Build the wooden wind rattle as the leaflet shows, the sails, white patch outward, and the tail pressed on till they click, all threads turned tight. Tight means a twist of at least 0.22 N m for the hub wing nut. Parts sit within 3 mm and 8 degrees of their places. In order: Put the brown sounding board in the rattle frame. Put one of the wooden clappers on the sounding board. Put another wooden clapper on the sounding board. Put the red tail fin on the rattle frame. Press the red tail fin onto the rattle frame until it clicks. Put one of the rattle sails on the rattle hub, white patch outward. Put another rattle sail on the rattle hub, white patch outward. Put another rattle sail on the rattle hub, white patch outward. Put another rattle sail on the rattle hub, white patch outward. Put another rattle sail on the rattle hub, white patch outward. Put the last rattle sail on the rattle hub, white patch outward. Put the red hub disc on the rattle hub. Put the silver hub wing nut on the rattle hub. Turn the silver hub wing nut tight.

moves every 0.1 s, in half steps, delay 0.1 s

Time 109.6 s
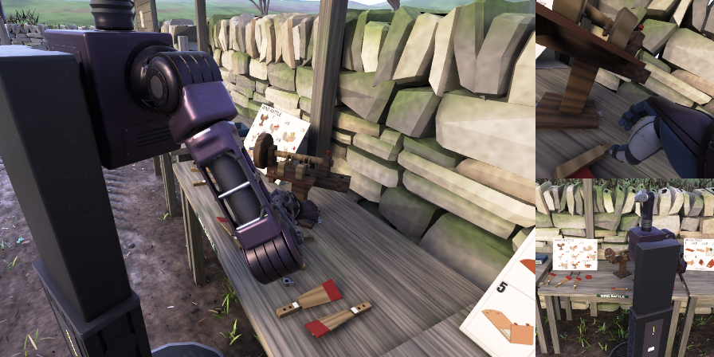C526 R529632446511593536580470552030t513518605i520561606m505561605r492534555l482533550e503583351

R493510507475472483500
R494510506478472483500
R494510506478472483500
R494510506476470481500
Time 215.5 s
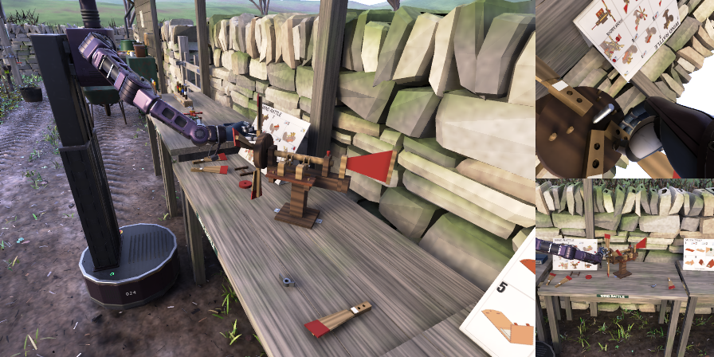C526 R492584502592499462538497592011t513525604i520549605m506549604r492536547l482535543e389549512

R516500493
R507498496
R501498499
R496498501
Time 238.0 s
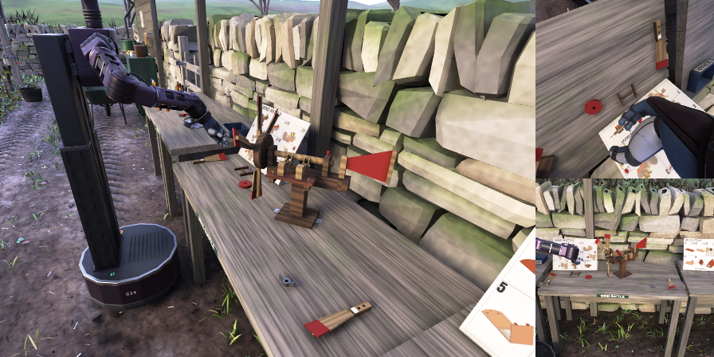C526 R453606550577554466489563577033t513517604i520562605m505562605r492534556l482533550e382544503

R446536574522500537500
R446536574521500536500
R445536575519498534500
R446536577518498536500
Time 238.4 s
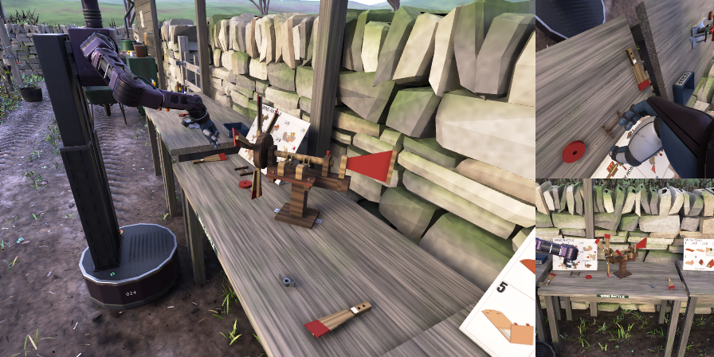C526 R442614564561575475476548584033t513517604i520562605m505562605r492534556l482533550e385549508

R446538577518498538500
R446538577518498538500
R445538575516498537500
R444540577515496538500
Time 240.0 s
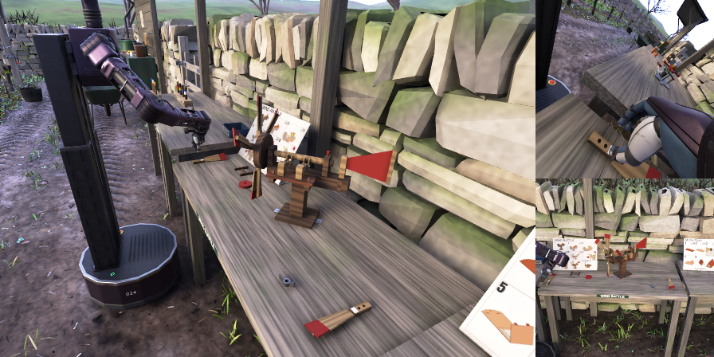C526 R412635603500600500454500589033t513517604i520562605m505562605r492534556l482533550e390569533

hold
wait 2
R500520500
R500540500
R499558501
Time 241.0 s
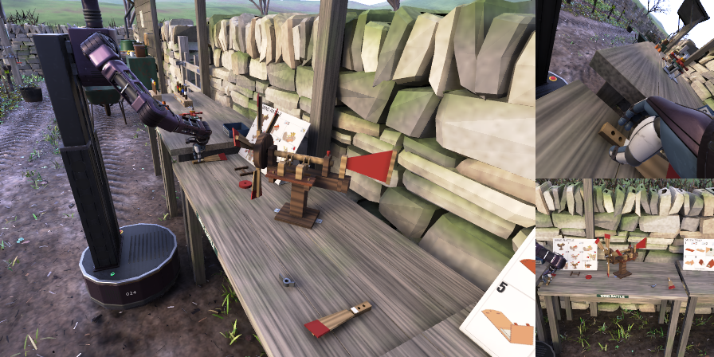C526 R412648603500600500454500589033t513517604i520562605m505562605r492534556l482533550e388574539

hold
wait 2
Rt500504500i500494500m500496500
R499500501
Rt500504500m500496500
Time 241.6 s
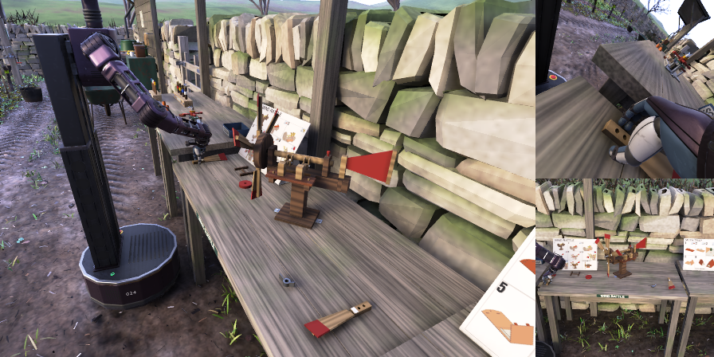C526 R412650603500600500454500589029t513518604i520559606m505560605r492534556l482533550e387575541

Rt500504500i500494499m500496500
Ri500494500m500496500
Rt500503500m500496500
Rt500504500i500496500m500496500
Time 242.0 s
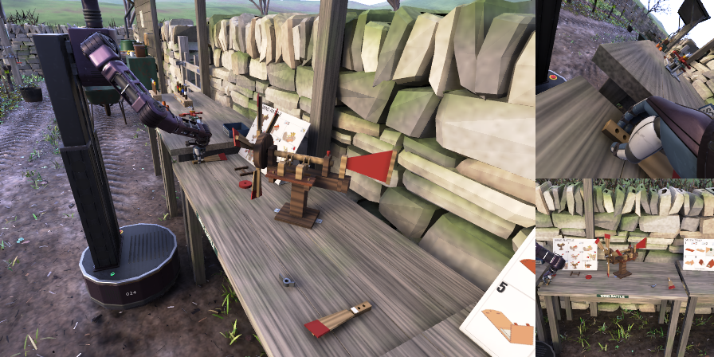C526 R412650603500600500454500589019t513522604i520552605m505555605r492534556l482533550e387575541

Rt500501500i500496500m500496500
Rt500499500i500499499m500496500
Rm500496500
Rm500495500
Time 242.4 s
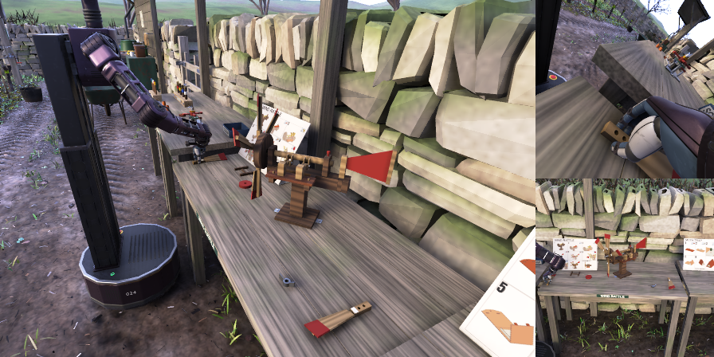C526 R412650603500600500454500589016t512521605i520550605m505551605r492534556l482533550e387575541

Rt500503500m499500500
Rt501513497i499495499m500497498r500500499l500500499
Rt502522493i498491497m499493496r500500497l500500498
Rt503526490i498488496m499489494
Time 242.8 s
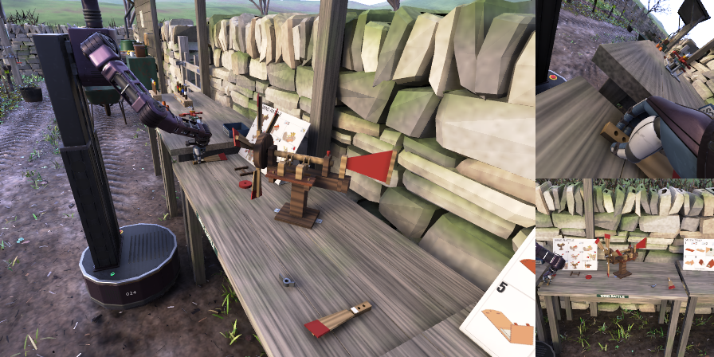C526 R412650603500600500454500589014t513523604i520550605m505550605r492534555l482533550e387575541

Ri498488495m499488494l500500498
R499486501t502523491i498487495r500500498l501500498
R499464501r500500498e512482478
R504438496499498499500r500500498l500500498
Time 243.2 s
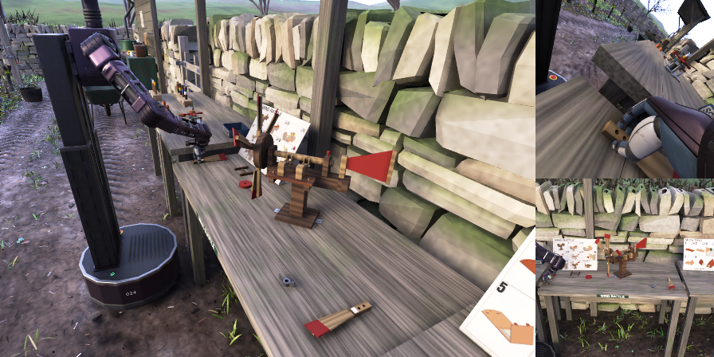C526 R412649603500600500454500589012t513525604i520549605m504550605r492534552l483533547e388574539

R509418486494496494500
R525420471490494487500r500500498l500500498
R539444451482490478500
R549466439475486474500
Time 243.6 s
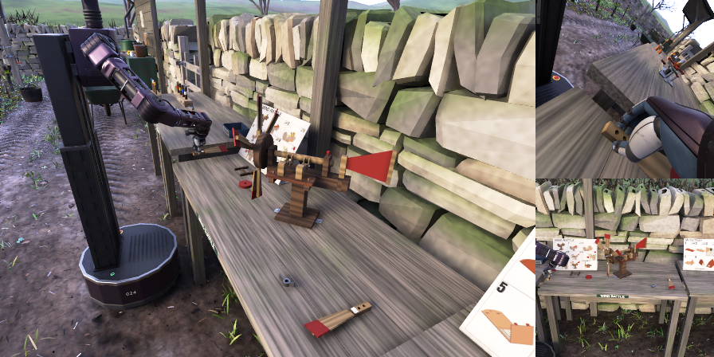C526 R416635599506600496452507588012t512525604i521549605m505550605r492533550l482533545e392566531

R552476436472484471500r500501498l500501499
R551478440472484471500
R548478443472482471500
R545478446472482471500
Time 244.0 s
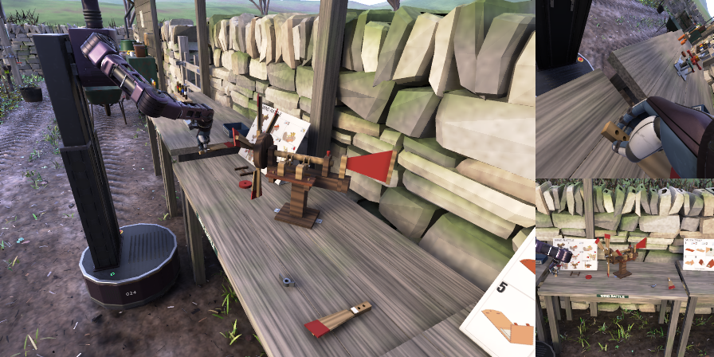C526 R426630588524595482447529580012t512525604i521549605m505550605r492534548l482534544e394561528

R540478450471482473500i497487495r499501499l500501499
R536478454469484474500
R533478457469482474500
R532478458469482474500
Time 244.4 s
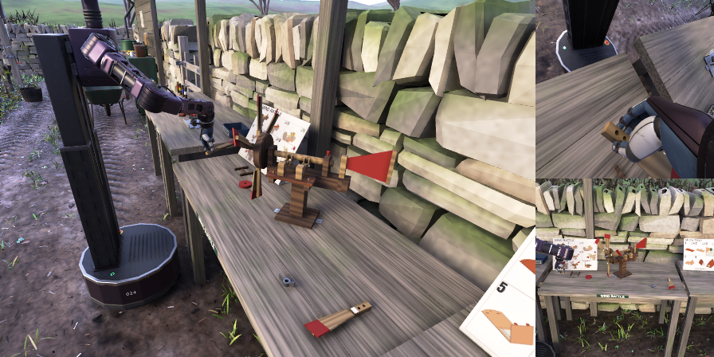C526 R435626577544584469446553566012t512524604i520549605m505550605r492535547l482535543e395556526

R532478455468482475500
R533476451466482477500e511474495
R535478444466482480500e513466493
R538478438466482480500e510468490
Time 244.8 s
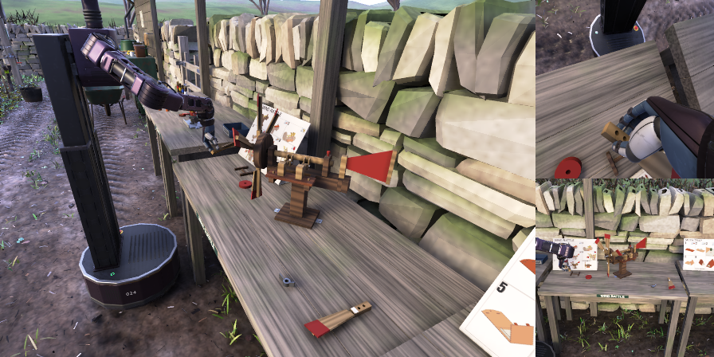C526 R442621568561567459450573546012t511524604i520549605m505550605r491535547l482535543e397553524

R539478434465484481500
R541476430465484481500
R542476426464484482500
R544476427462482484500t505524491r500501500
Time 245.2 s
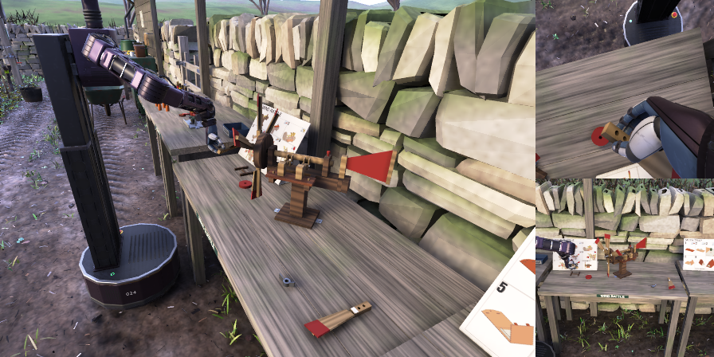C526 R452616553576546453458589519012t511524604i520549605m505550605r491535547l482535543e398547522

R545474426462484487500
R548472426462484487500
R549470427462484487500
R549468427462484487500
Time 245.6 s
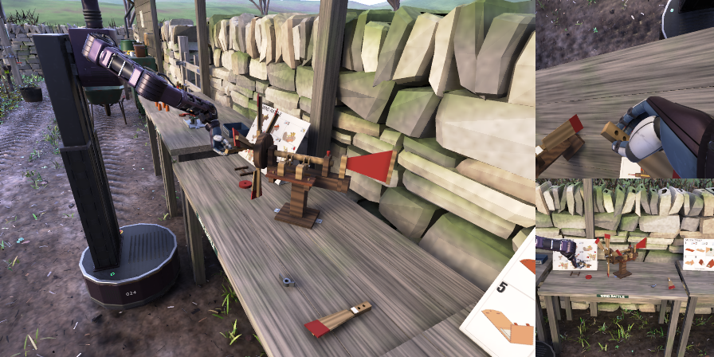C526 R462610538584526453466594491012t512524604i520549605m505550605r491536547l482535543e397545520

R552466427462486487500
R554468429463486488500
R558470430465488489500
R563476439470490492500
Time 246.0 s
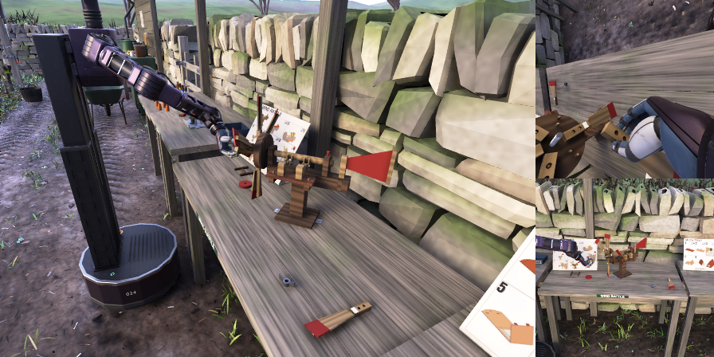C526 R474604524590507458476590465012t512524604i520549605m505550605r491536547l482535543e398544520

R566484453482494495500
R559492468
R543498481
R524500491t503524491i497486494
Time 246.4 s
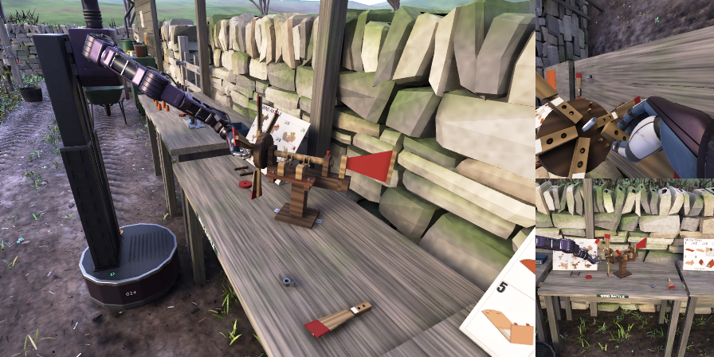C526 R486601515592500461480586453012t512524604i520549605m505550605r491536547l482535543e401546526

R511500497
R504498499
hold
hold
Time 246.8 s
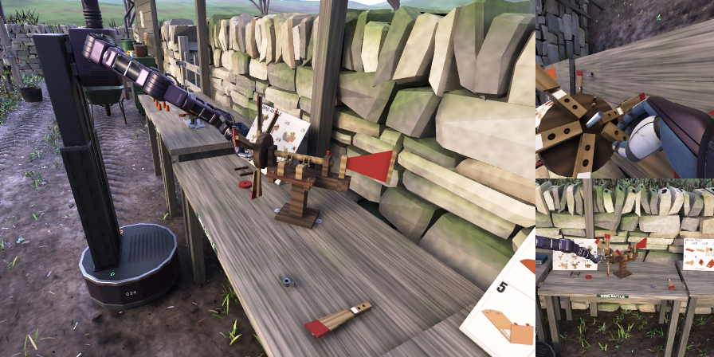C526 R489601514592500461480586454012t512524604i520549605m504550605r491536547l482535543e401547528

R499498501
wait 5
R496496501
hold
hold
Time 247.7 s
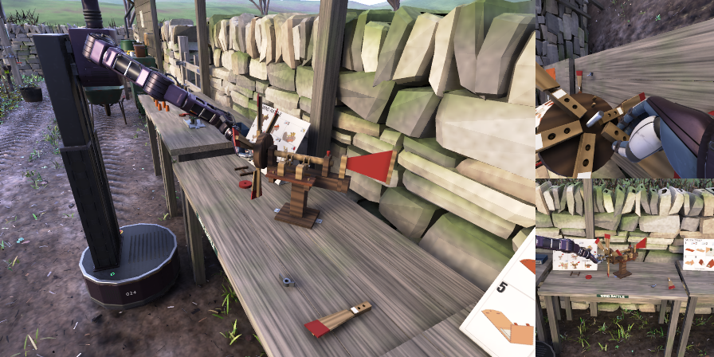C526 R489601514592500461480587454012t512524604i520549605m504550605r491536547l482535543e401546527

hold
R501498499503502497500
R506500494507504496500
R510500493507504496500
R510500493506504497500
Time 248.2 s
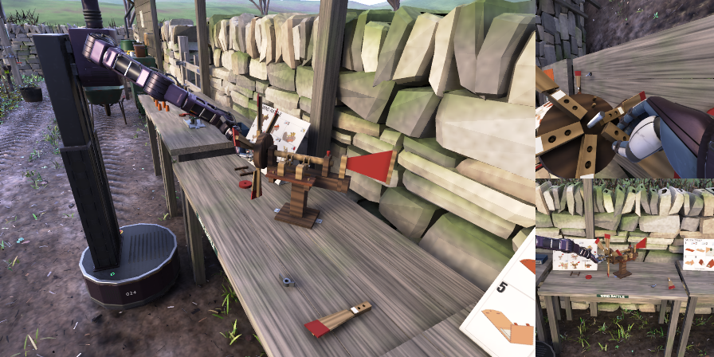C526 R490601513591500459481588457012t512524604i520549605m504550605r491536547l482535543e402547528

R509498494
R506498497
R506496497
R507498496
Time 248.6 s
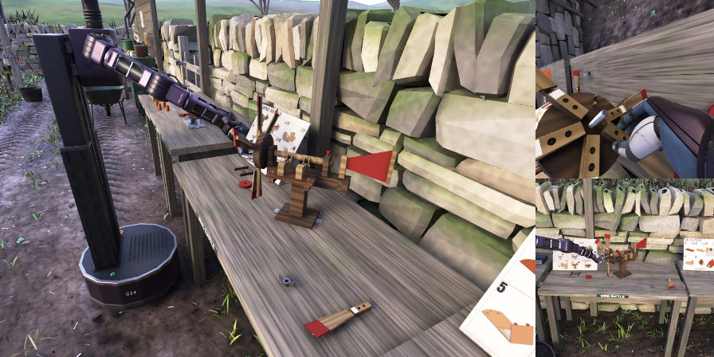C526 R493601511591500458481589459012t512524604i520549605m504550605r491536547l482535543e403548531

R506498497
R503498500
hold
hold
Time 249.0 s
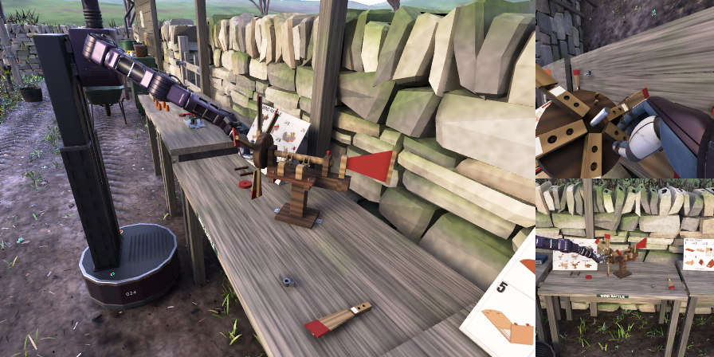C526 R494601511591500458481589459012t512524604i520549605m504550605r491536547l482535543e403548533

hold
hold
R497498500
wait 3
R504496499t506533485i497480490m500484492
R510496496t506537481i496478488m499482490
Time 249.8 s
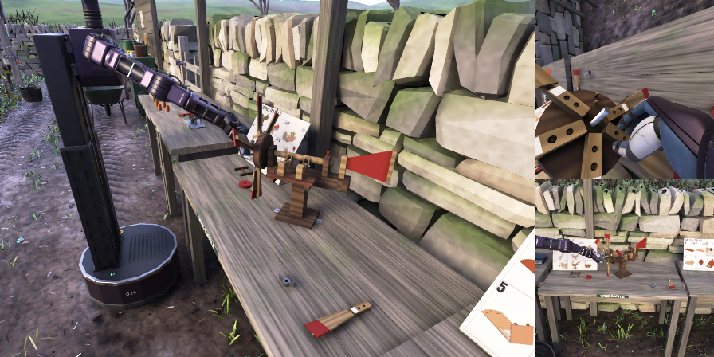C526 R494601511591500458481589459012t512524604i519549605m503550605r491536547l482535543e403549534

R514496495501500499500t507539480i496477488m500480490
R517498495t507539479m502480489
R520496489m498482490
R521496488t506540478i496481491m498482490
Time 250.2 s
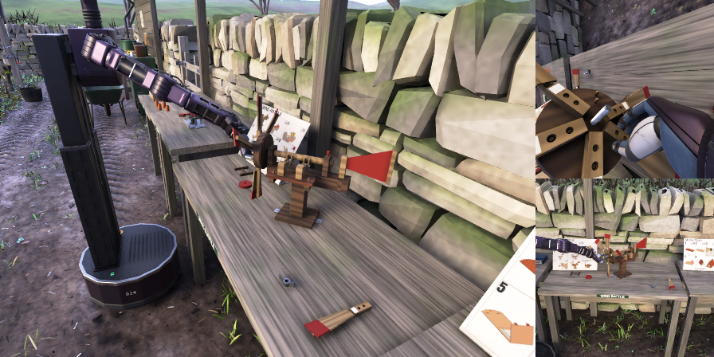C526 R495601511591500458481590459011t512524604i520548605m506549605r491536547l482535543e404551539

R523496486
R521496488
hold
hold
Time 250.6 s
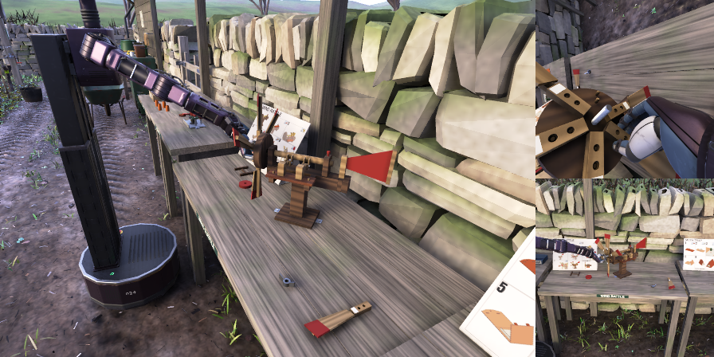C526 R495601511591499458482589459011t512525604i520549605m505549605r491536547l482535543e405552543

hold
R516496490
R507496496
R500496497
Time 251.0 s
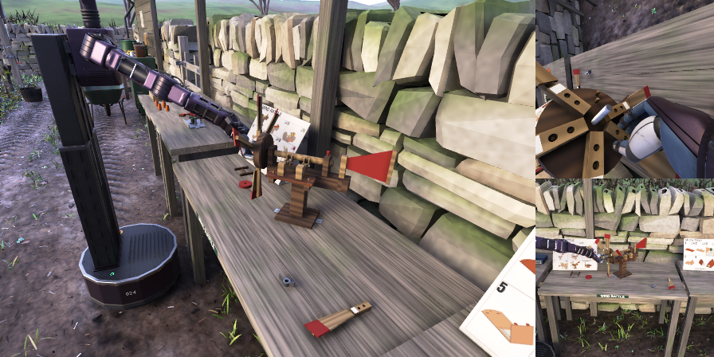C526 R495601511591500458481589459011t512525604i520549605m505549605r491536547l482535543e404550538

R496496499
R496496501
R496496501
R494496503
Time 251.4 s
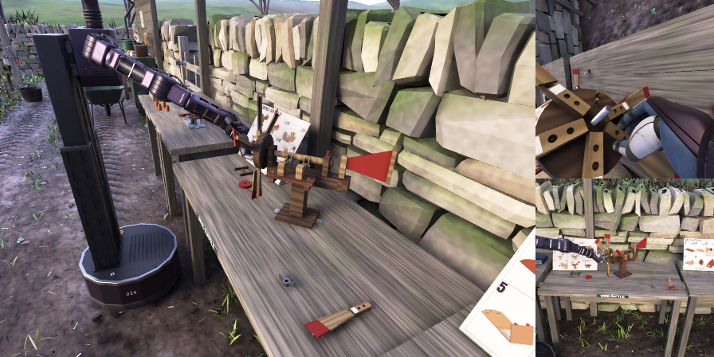C526 R495601511591500458481589459011t512525604i519549605m505549605r491536547l482535543e404549534

hold
Ri496479490m499480489
hold
hold
Rt503522492i497489496m499489495
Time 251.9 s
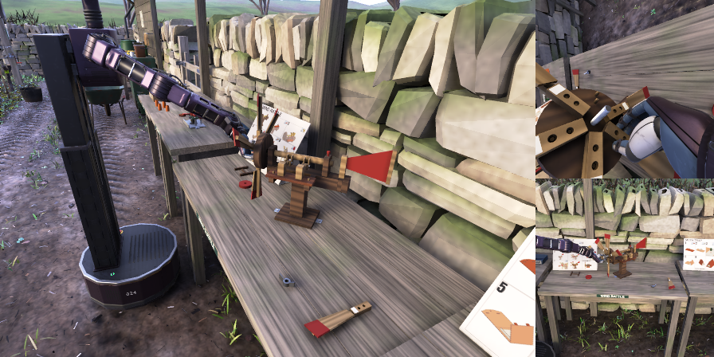C526 R495601511591500458481589460012t512525604i521549605m506549605r491536547l482535543e403548533

Rt499500500i499500500m499500500
Rt500498500i499502500m499502500
Rt500496500i500504500m499504500
Rt500492499i500511499m500510499r500500501l500500501
Rt501491500i500513499m500512499r500499504l500500503
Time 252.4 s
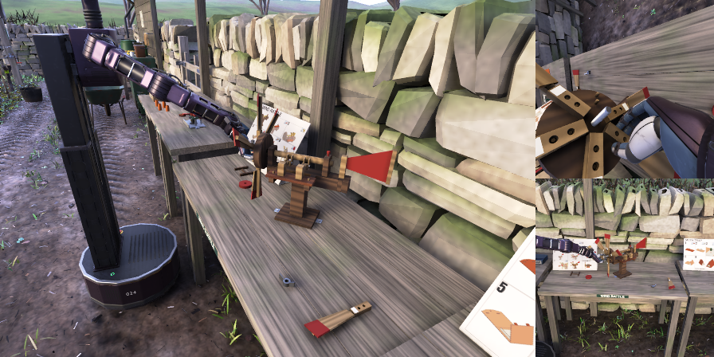C526 R494601511591500458481589459021t512520604i520554606m505554605r491536547l482535543e403548533

Rt501496500i500509500m500508500r500499503l501498504
Ri500503500m500503500r500499505l500499503
Rr500500503l501498503
Rt500501500
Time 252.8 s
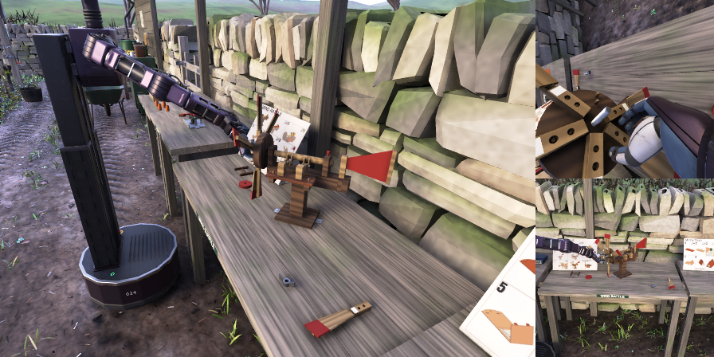C526 R494601511591500458481589459034t512516604i520562605m505562605r492535552l482534547e403548533

Rr500500502l501499502
hold
R487498507t500501500l500500501
R467498515r500500501l500500501
R442498526
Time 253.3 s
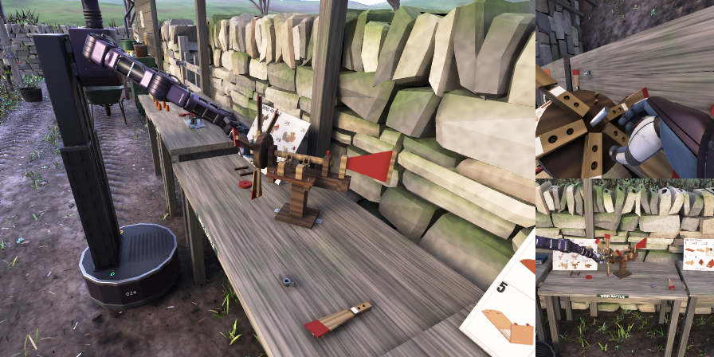C526 R492601512591500458481589459033t513517604i520562605m505562605r492535554l482533549e402548530

R420496535500500500500r500499501
R409498541507504502500
R409502544517510506500
R416504542527516508500
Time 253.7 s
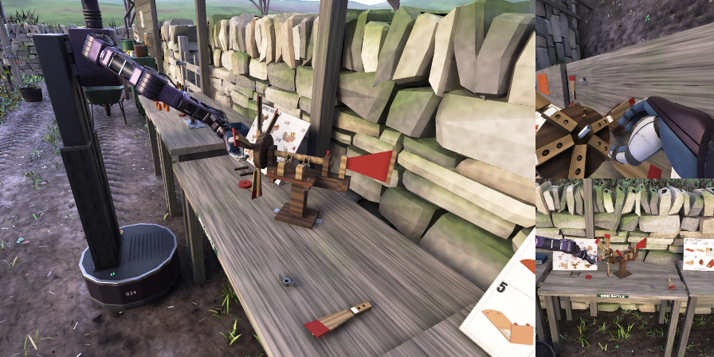C526 R476602519590504456479591464032t513517604i520562605m505562605r492534555l482533550e397544518

R424506540532520510500
R430508534535522511500e486482474
R433508534537522512500
R433508534538522511500
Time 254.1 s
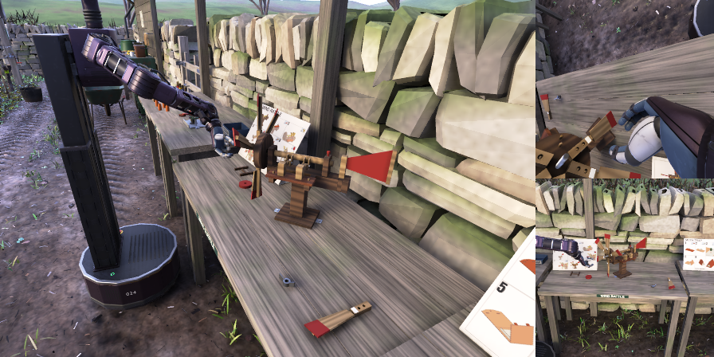C526 R462604525582521447469594489032t513517604i520562605m505562605r492534555l482533550e394541513

R431508536538520511500
R432508533535522511500
R433508534537522512500
R434508533537522512500
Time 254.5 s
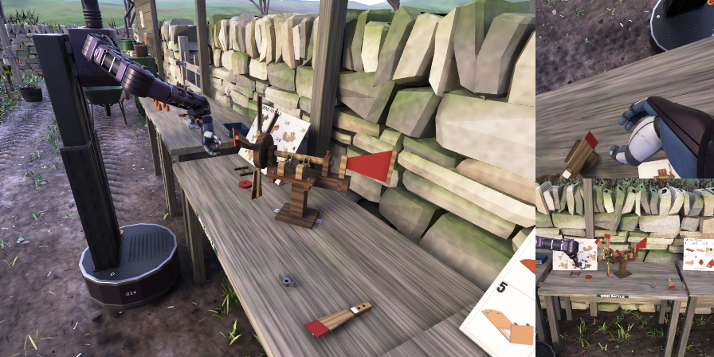C526 R450606530574538444463592513032t513517604i520562605m505562605r492534555l482533550e391540509

R434508533538520511500
R434510533537520512500
R433510531537522512500
R433508531537522512500
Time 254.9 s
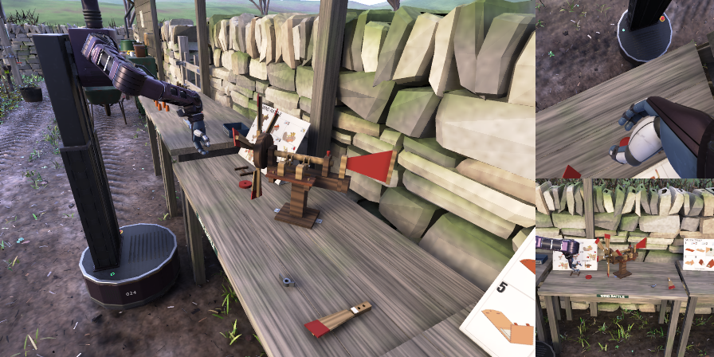C526 R436608537562557446459582540032t513517604i520562605m505562605r492534555l482533550e387538504

R434508533535520511500
R434508533535520511500
R433510531537520512500
R434510530537522512500
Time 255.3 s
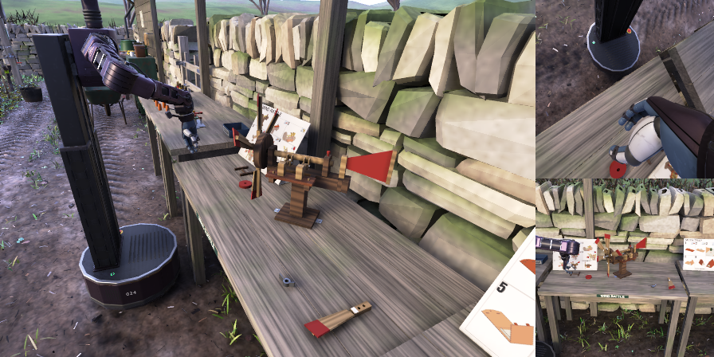C526 R423611543550573454461566564032t513517604i520562605m505562605r492534555l482533550e382536500

R434510530537520512500
R434510530537520509500
R433510529537520509500
R433510529537520512500
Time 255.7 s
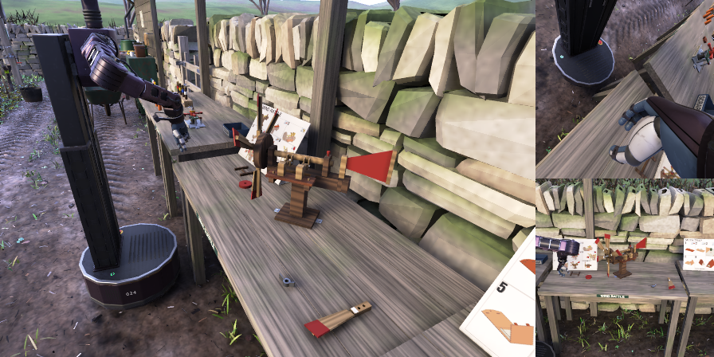C526 R408613549537588470469543585032t513517604i520562605m505562605r492534555l482533550e374532494

R434510530537520512500
R434512530537520512500
R436512529535520511500
R440510527532518510500
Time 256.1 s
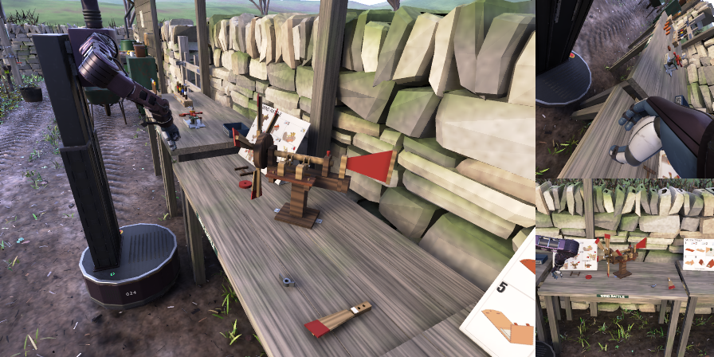C526 R395616555527596488479518596032t513517604i520562605m505562605r492534555l482533550e369529491

R449508525528516509500
R457508519523512506500
R469506514515508505500
R480504511508506503500
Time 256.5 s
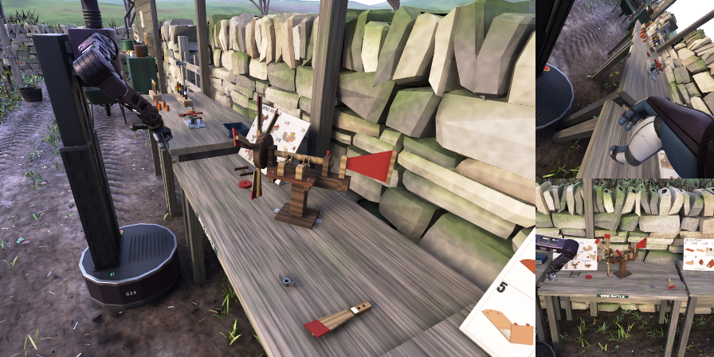C526 R386617559521598501487502599032t513517604i520562605m505562605r492534555l482533550e367528490

R491502508504502501500
hold
hold
hold
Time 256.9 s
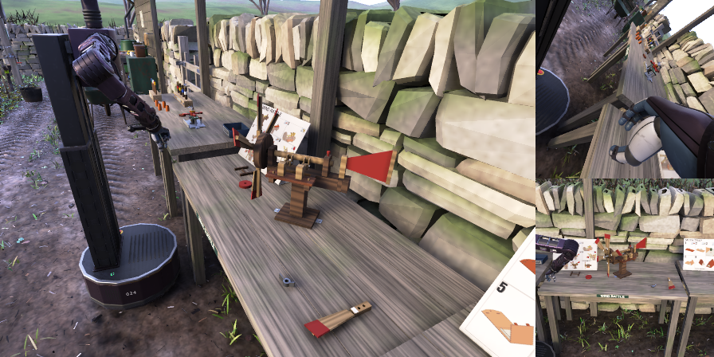C526 R385618560521598503488499599032t513517604i520562605m505562605r492534555l482533550e367529490

hold
hold
R500502503
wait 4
B500498500
B501495500
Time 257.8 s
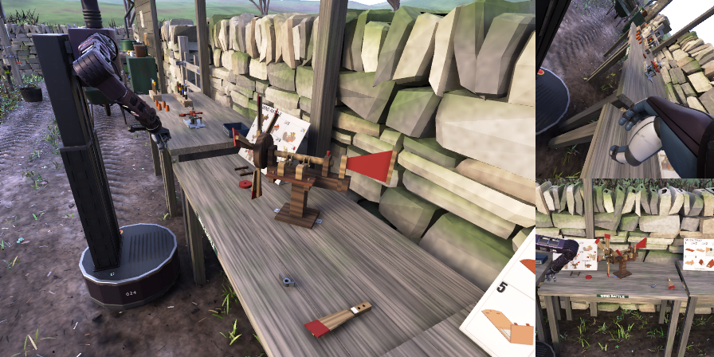C526 R385618559521598503488500599032t513517604i520562605m505562605r492534555l482533550e367529490

B502491500
B503487500
B504483500
B504480500
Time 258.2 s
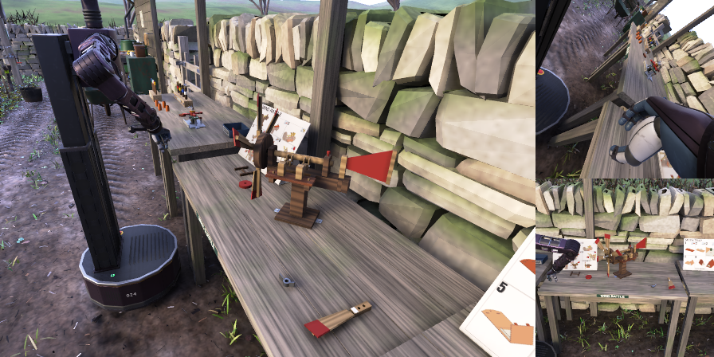C526 R388618556521598503488500599032t513517604i520562605m505562605r492534555l482533550e370529485

R500500503 B505476500
B506473500
B506469500
B507466500
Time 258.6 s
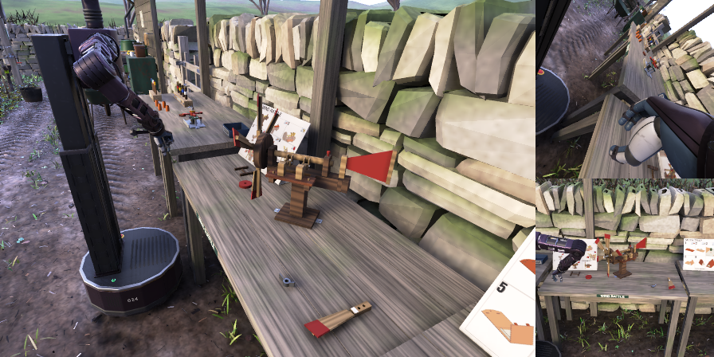C526 R393618547521598503488500599032t513517604i520562605m505562605r492534555l482533550e376529475

B508463500
B509460500
B509457501
B509455501
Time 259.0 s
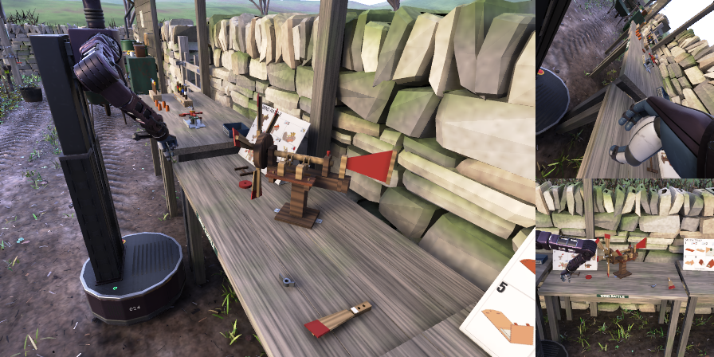C526 R402618532521598503488500599032t513517604i520562605m505562605r492534555l482533550e385529461

B510452500
B511449500
B512446500
B511445500
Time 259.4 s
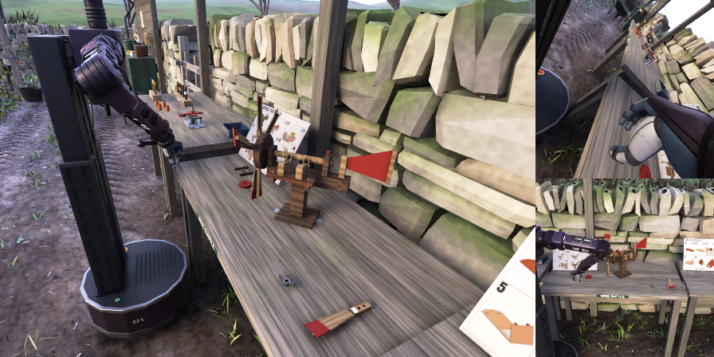C526 R411618517521598503488500599032t513517604i520562605m505562605r492534555l482533550e394529447

B512443500
B512442500
B513440500
B513439500
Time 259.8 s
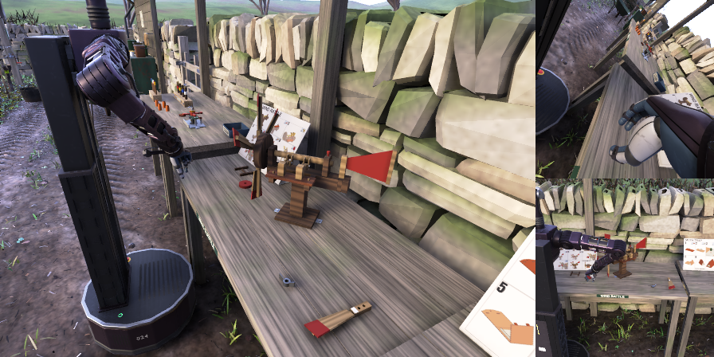C526 R426618493521598503488500599032t513517604i520562605m505562605r492534555l482533550e410529420

B513438500
B513436500
B513437500
B514436501
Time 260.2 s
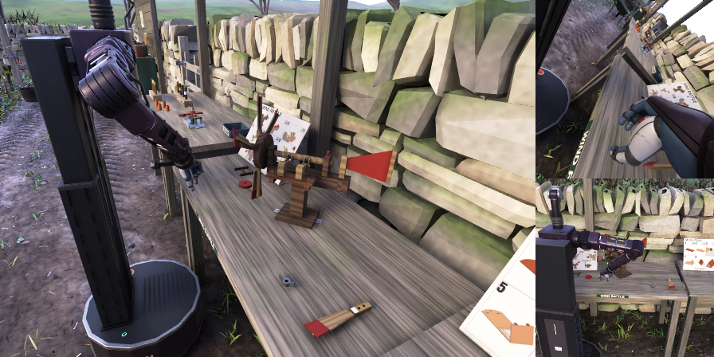C526 R441618469521598503488500599032t513517604i520562605m505562605r492534555l482533550e425529396

B514436501
B514435500
B513436500
B513436500
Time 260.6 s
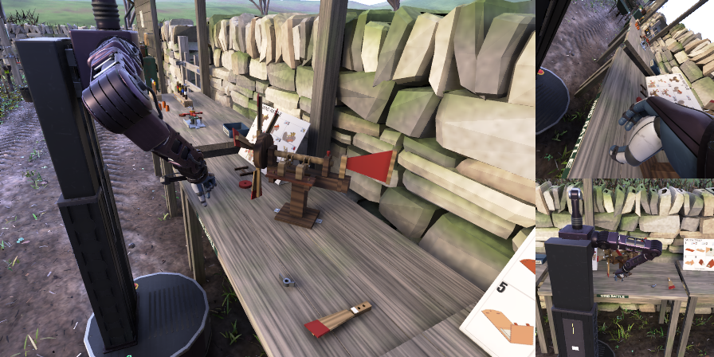C526 R456618445521598503488500599032t513517604i520562605m505562605r492534555l482533550e440529373

B513437500
B513438500
B513438500
B513441500
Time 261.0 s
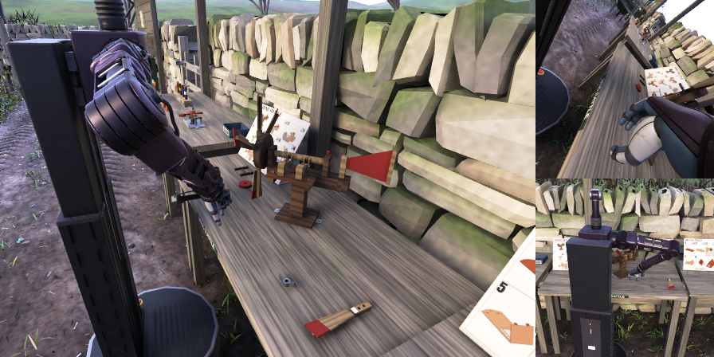C526 R470618422521598503488500599032t513517604i520562605m505562605r492534555l482533550e454529349

B512443500
B512444500
B511446500
B511447501
